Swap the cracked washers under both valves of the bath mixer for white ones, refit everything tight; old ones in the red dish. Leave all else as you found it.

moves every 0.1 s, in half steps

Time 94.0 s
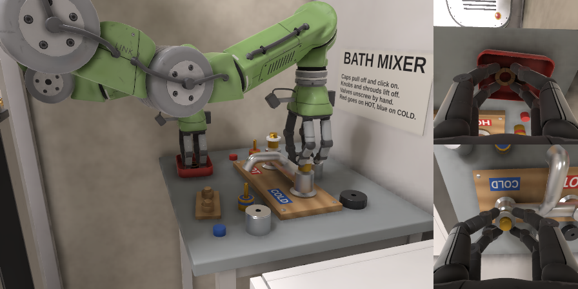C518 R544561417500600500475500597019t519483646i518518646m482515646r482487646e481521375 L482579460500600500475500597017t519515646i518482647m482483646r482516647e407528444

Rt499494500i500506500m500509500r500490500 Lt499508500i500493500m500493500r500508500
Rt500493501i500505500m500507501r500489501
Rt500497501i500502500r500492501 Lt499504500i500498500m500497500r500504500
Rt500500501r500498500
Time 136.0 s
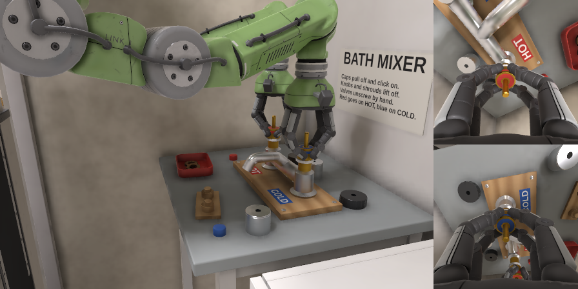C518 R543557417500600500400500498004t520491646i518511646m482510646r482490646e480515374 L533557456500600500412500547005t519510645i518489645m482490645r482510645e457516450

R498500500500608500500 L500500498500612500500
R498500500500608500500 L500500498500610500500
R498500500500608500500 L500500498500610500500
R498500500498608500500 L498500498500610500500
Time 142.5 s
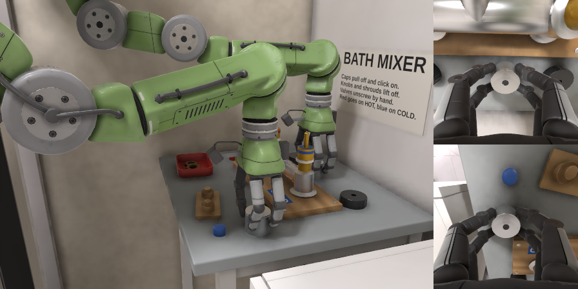C518 R516577388500600500475500597030t519478647i518524646m482524647r482477647e447526352 L557578448500600500475500597030t519522647i518476647m482476647r482523647e481507448

Rt500499500i500496500r500500499 Li500501500m500502500r500499500
Rt500503499i500496499m500494498r500506498 Lt500494498i500508498m500510497r500492498
Rt500508498i500489497m500486496r500513496 Lt500488496i500516495m500518494r500485495
Rt500511496i500487495m500484495r500516495 Lt500485494i500520492m500522491r500480492
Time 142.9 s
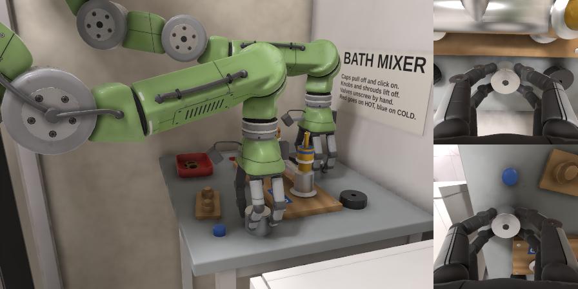C518 R516577388500600500475500597027t519479646i518522646m482522646r482478646e447526352 L557578448500600500475500597026t519520647i518478646m482478646r482521646e481507448

Rt500509497i500487496 Li500519493m500520492
R500500500t500509497 L502498500
R500494500 L502490500t499487495
R501472504 L500472500
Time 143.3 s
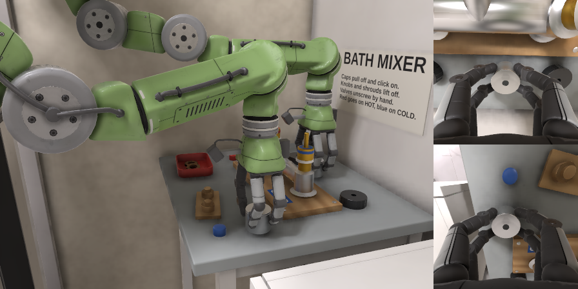C518 R516576388500600500475500597026t519479646i518522646m482522646r482479646e447525352 L557576448500600500475500597025t519520646i518478646m482478646r482521646e481507448

R505446509 L498450502
R515424520t499509497i500486495m500485495r500516495 L494428503
R527412532t499510497i500485495m500484495 L488412504
R541410544t499512496i500483494m500482494r500518494 L481410507
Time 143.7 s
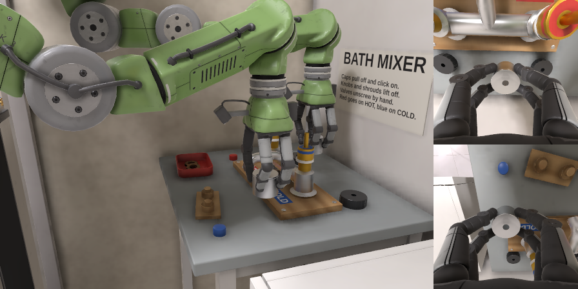C518 R520558393500600500475500597026t519479646i518522646m482522646r482479646e453520355 L556559449501600500475500597025t519520646i518478646m482478646r482521646e478502448

R548416553t500513495i500482493m500480493r500520493 L473410510
R555426558 L460416514
R558432564 L448422516
R563442568 L434436520e457462508
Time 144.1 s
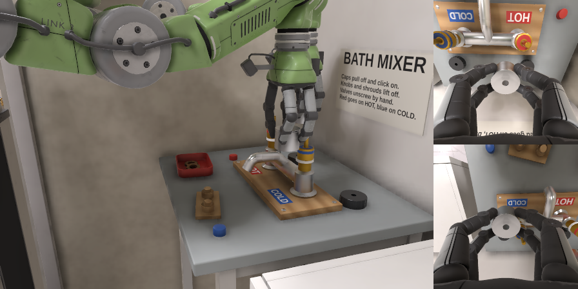C518 R532542406499600500475500597026t519480646i518521646m482522646r482479646e468509365 L547541452501600500475500597025t519520646i518478646m482478646r482521646e471496449

R565452569 L425452523e453480509
R556474560 L433478522e459492508
R541500542 L452504517
R524514523e525466519 L473514508
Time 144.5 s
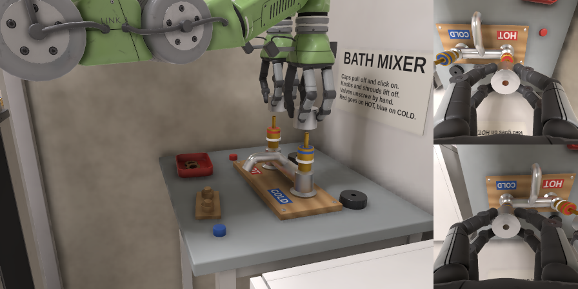C518 R543537417499600499475500597026t519480646i518521646m482522646r482479646e481503375 L534537456501600500475500597025t519520646i518479646m482478646r482521646e460500450

L488510502
hold
R498506498502500498500
hold
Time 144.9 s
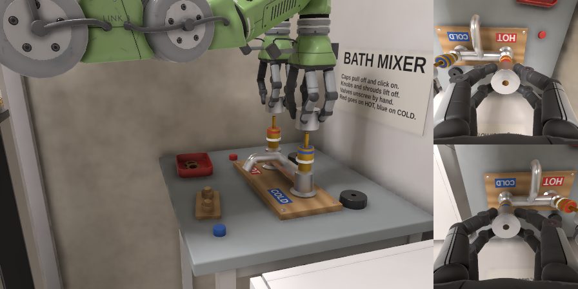C518 R543538417500600500475500597026t519480646i518521646m482522646r482479646e482502375 L533538456500600500475500597025t519520646i518478646m482478646r482521646e458500450

hold
hold
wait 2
L498504498
hold
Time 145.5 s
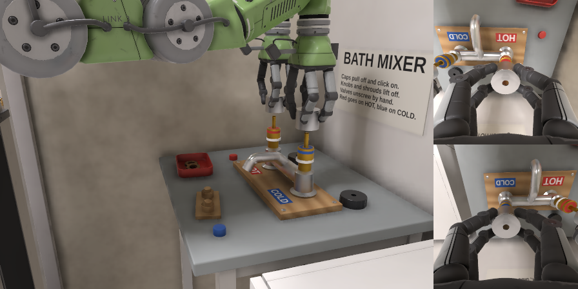C518 R543538417500600500475500597026t519480646i518521646m482522646r482479646e482503375 L533538456500600500475500597025t519520646i518478646m482478646r482521646e458500450

hold
R500506500 L500508498
R500522500 L498522498
R500540500 L498540500
